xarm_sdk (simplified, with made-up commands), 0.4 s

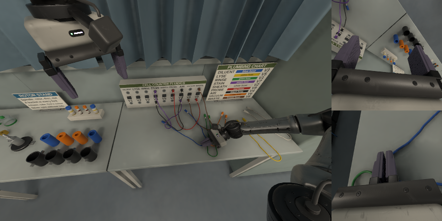R 295 -396 23, 37 78 -51, 91 -42 0, 3. L 471 -77 478, 0 0 -100, 0 100 0, 94. Base. Camera 221 -52 606, 51 -44 -74, -65 -76 0
right.set_servo_cartesian([294.7, -395.8, 22.5, 179.8, -59.7, 65.1])
right.set_gripper_position(26)
left.set_servo_cartesian([471.4, -76.9, 477.5, -179.9, 0.0, -179.9])
left.set_gripper_position(850)
base.move(0.0, 0.0, 0.0)

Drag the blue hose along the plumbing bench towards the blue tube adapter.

right.set_servo_cartesian([243.1, -374.1, 37.5, 180.4, -61.1, 68.6])
right.set_gripper_position(2)
left.set_servo_cartesian([470.9, -76.4, 477.4, -180.0, 0.0, -179.9])
base.move(0.1, 0.0, 0.0)
